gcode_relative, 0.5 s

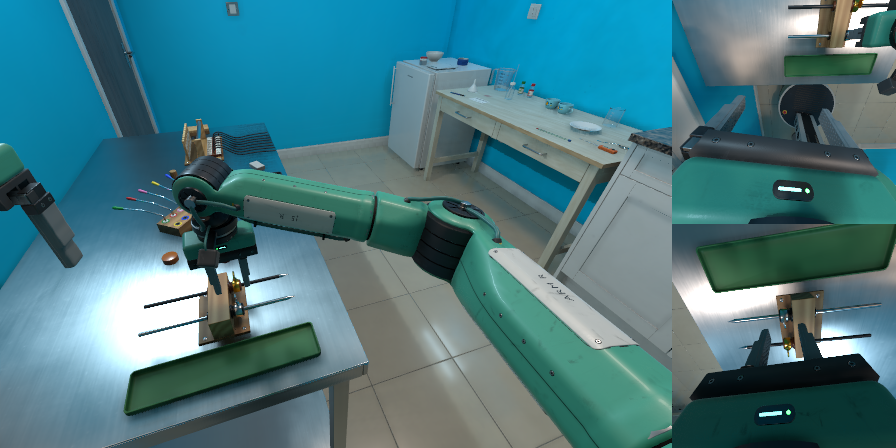R 567 136 119, -1 1 -100, -26 97 1, 41. L 431 312 327, 0 0 -100, 0 -100 0, 110. Camera 142 -8 562, 79 -10 -60, -12 -99 0

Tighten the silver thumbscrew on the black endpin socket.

T1 G91 G1 X-1.0 Y-0.4 Z-2.6 A-0.2 B0.1 C1.3 S41.0
